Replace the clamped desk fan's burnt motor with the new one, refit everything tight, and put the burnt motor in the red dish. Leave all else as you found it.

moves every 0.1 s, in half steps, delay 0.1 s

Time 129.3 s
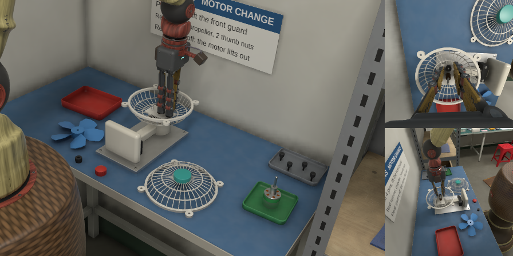C533 R503668530499600500453500412026e462521471

R501508498
hold
hold
R499496497500500500474
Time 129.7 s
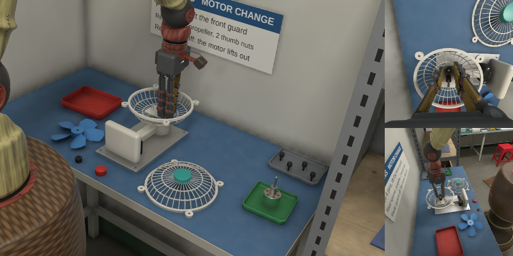C533 R503670530500600500453500412026e463523472

hold
hold
hold
hold
hold
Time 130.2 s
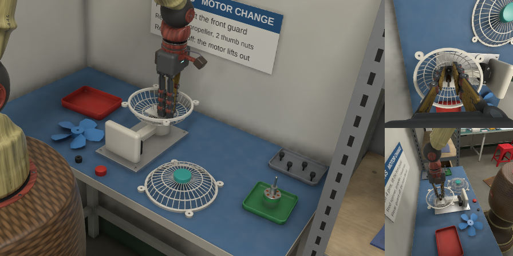C533 R503670530500600500453500412018e463523472

hold
hold
hold
hold
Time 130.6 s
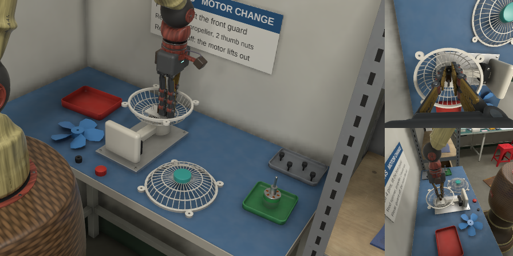C533 R503670530500600500453500412015e463523472

R499496496500494500500
R499496496500460500500
R499496496500422500500
R499496496500406500500
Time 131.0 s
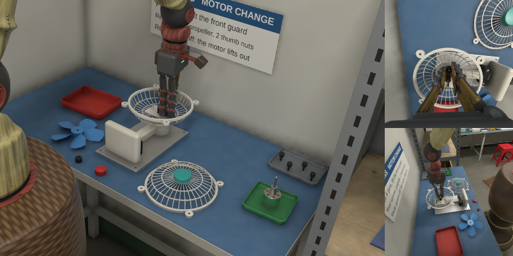C533 R503670530500600500464500407014e462523472

R499496496502408501512
R499496496502442501500
R501496496500478500500
hold
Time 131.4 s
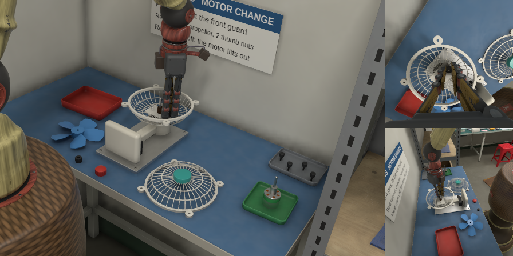C533 R503670530500600500522500402014e462523472

hold
hold
R499498497500506500500
R499498497500540500500
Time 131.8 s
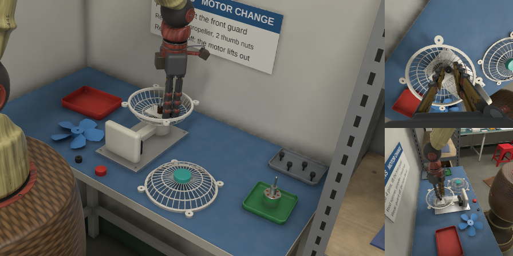C533 R503670530500600500524500403026e463523472

R499496497501578498500
R501496498501594498500
R499496496500590500500
R503494486500558500500
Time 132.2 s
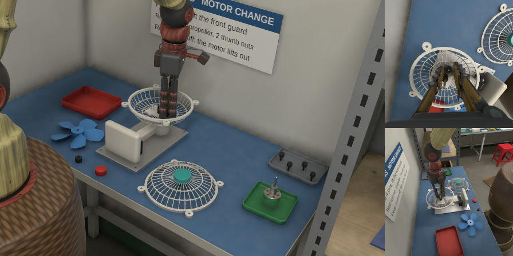C533 R503670530500600500477500403026e462523472

R505492480500522500500
R491492490
R477494507
R475496523
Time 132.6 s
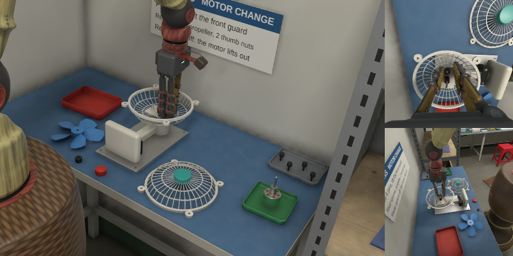C533 R503669528500600501452501412027e462522471

R488498528
R523498508
R547498480
R531496470
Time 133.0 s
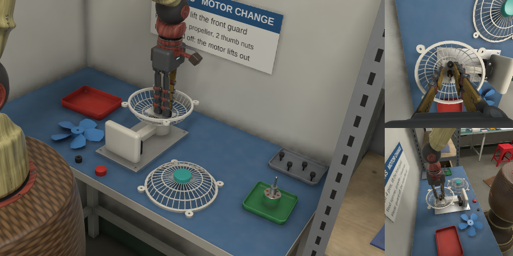C533 R502669532500600499453499412027e462523473

R498496474
R472496488
R468494508
R473498523
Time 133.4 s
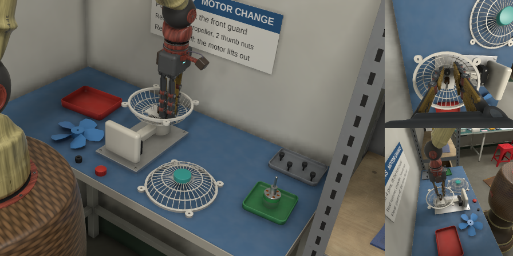C533 R504669528500600501453501412027e462522471

R490498528
R523498508
R547496480
R532496469
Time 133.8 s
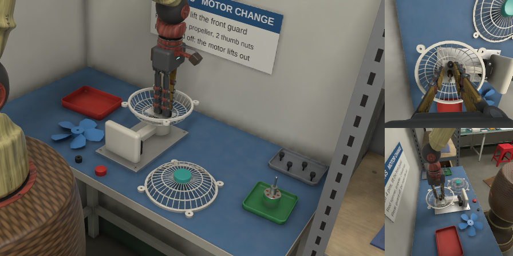C533 R502669532500600499453499412027e462523473

R499496472
R472496488
R467494510
R473496523
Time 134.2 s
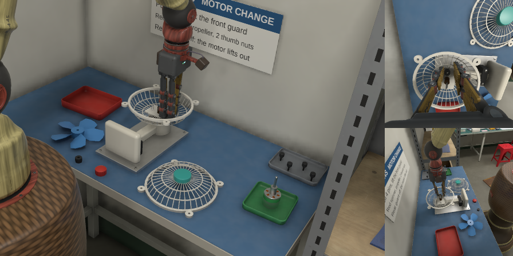C533 R504669528500600501453500412027e462522471

R490498528
R523498508
R547498480
R532496469
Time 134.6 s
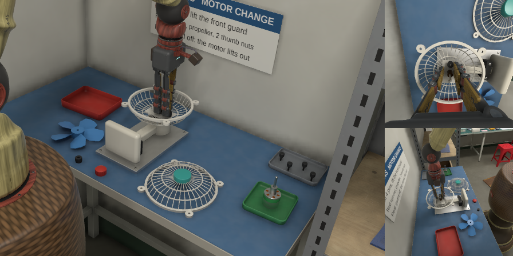C533 R502669532500600499453499412027e462523473

R499496472
R472496488
R467494510
R473496523
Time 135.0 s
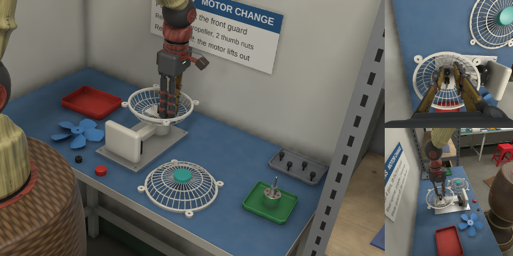C533 R504669528500600501453501412027e462522471

R490498528
R523498506
R549498481
R543496481
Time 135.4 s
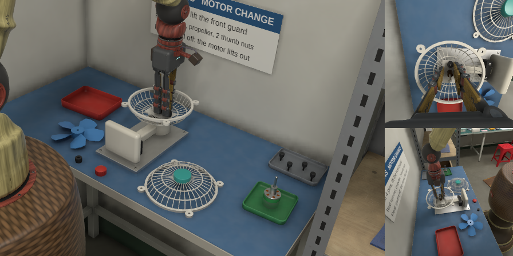C533 R502669532500600499453499412027e462523473

hold
R504496499
hold
R501496498
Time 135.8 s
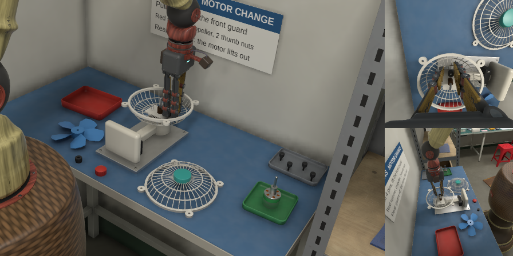C533 R507669529499600500453499412027e464524472

R491496490
R481496483
R472496490
R470494507
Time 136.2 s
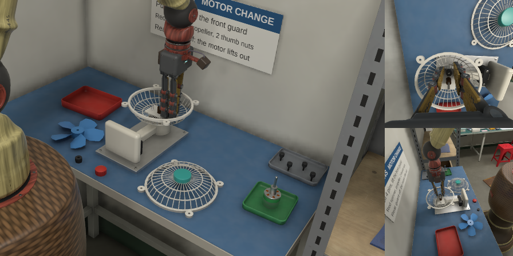C533 R505669528500600500453500412026e463522471

R476496521
R490498528
R523498508
R545496479
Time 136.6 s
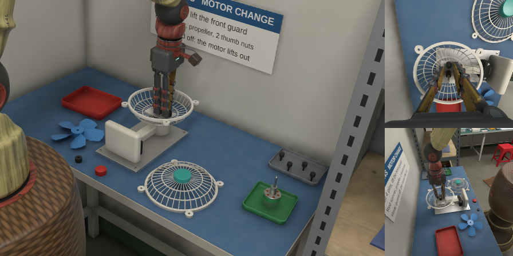C533 R500669532500600500453500412026e461523473

R532494469
R499496472
R472496488
R467494510
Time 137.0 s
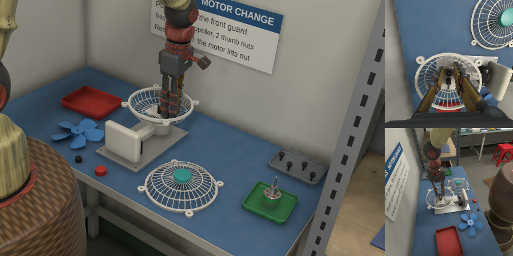C533 R505669528500600500453500412026e463522471

R473498523
R490498528
R525498506
R547496480
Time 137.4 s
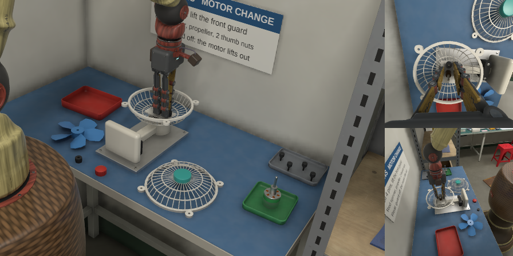C533 R500669532500600500453500412026e461523473

R531496470
R496496473
R472496488
R468494508
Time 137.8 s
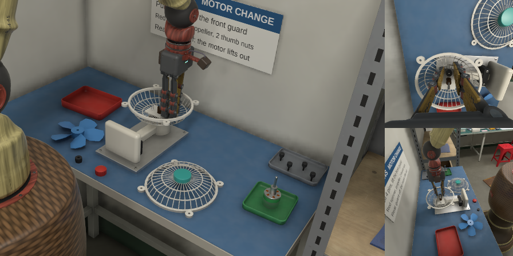C533 R505669528499600500453500412026e463522471

R473498523
R491498527
R525498506
R546496482
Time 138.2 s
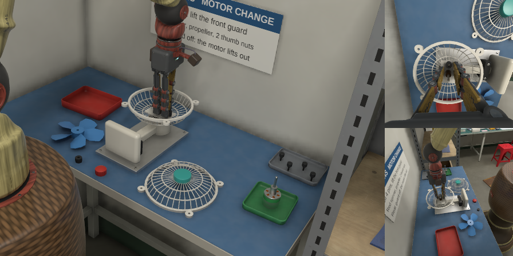C533 R500669532500600500453500412026e461523473

R528496480
R495496490
R482496496
hold
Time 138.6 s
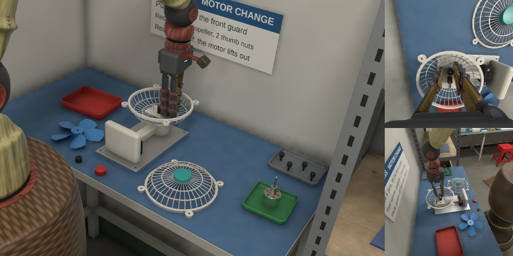C533 R505669530499600500453500412026e463523472

hold
hold
hold
hold
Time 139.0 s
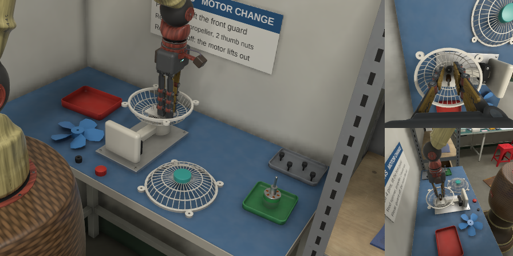C533 R503669530500600500453500412026e462522472

hold
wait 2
R502496488
R503496480
R491498489
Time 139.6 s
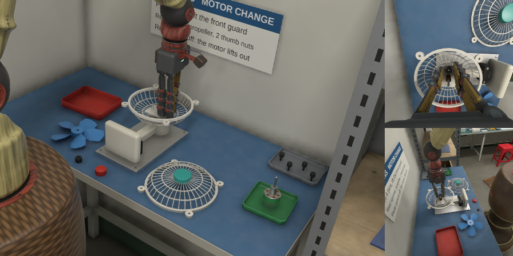C533 R503669529500600500453500412026e462522471

R477498507
R475498523
R488498528
R523498508
